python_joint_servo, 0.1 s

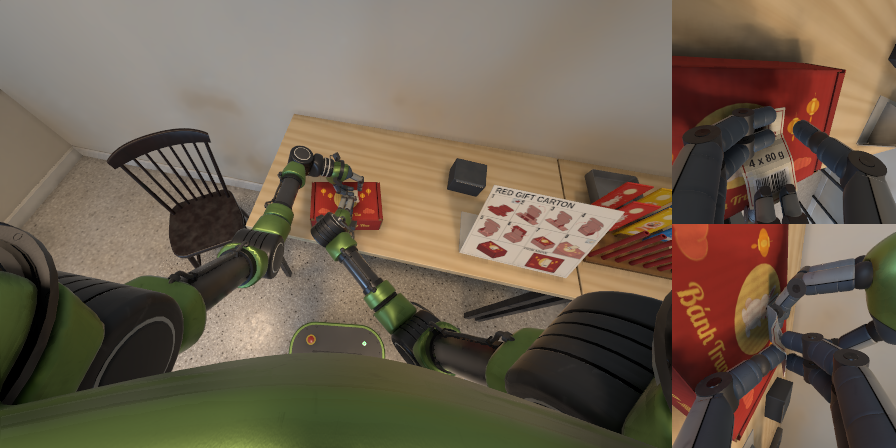R joints -41 4 89 -30 -82 49, 570 -17 917, 91 -23 -34, 37 12 92, 0, tips 0 -7 145, 12 6 147, -12 6 147. L joints -7 27 56 73 -77 86, 631 -27 903, 4 -53 -85, 5 -85 53, 15, tips 0 17 146, 12 -15 146, -12 -15 146. Torso joints 709. Base. Camera 96 5 1694, 44 3 -90, 7 -100 0
right.servo_j([-0.708, 0.070, 1.547, -0.525, -1.425, 0.863])
right.gripper.move(0.000)
right.move_thumb(0.000, -0.007, 0.145)
right.move_index(0.012, 0.006, 0.147)
right.move_middle(-0.012, 0.006, 0.147)
left.servo_j([-0.131, 0.477, 0.971, 1.277, -1.348, 1.502])
left.gripper.move(0.015)
left.move_thumb(0.000, 0.017, 0.146)
left.move_index(0.012, -0.015, 0.146)
left.move_middle(-0.012, -0.015, 0.146)
torso.move(0.709)
base.move(0.000, 0.000, 0.000)

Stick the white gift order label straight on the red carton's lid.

right.servo_j([-0.704, 0.069, 1.549, -0.522, -1.422, 0.854])
right.move_thumb(0.000, -0.003, 0.144)
right.move_index(0.012, 0.004, 0.146)
right.move_middle(-0.012, 0.004, 0.146)
left.servo_j([-0.131, 0.484, 0.942, 1.281, -1.341, 1.483])
left.gripper.move(0.016)
left.move_index(0.012, -0.016, 0.147)
left.move_middle(-0.012, -0.016, 0.147)
